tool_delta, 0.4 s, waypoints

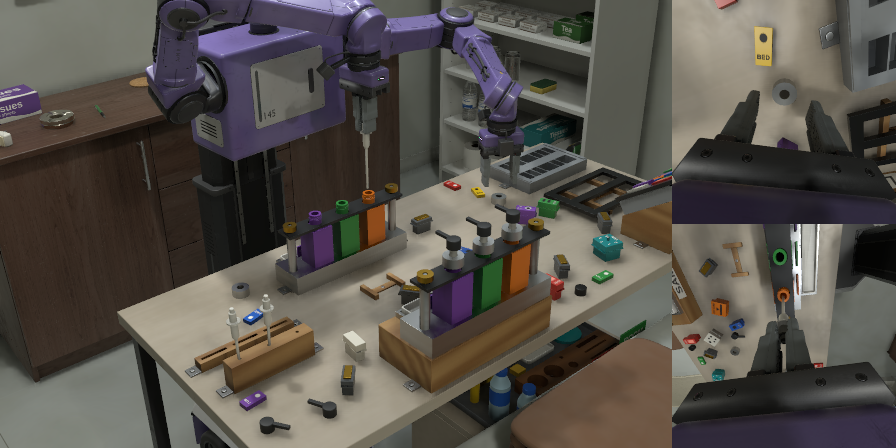R 32 626 1586, 0 100 0, -67 0 74, 12. L 349 864 1808, 0 100 0, 99 0 13, 58. Base. Camera 926, -2 47 88, 100 5 0

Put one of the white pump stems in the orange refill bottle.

R500499584500500500489 L500500500 B500500500
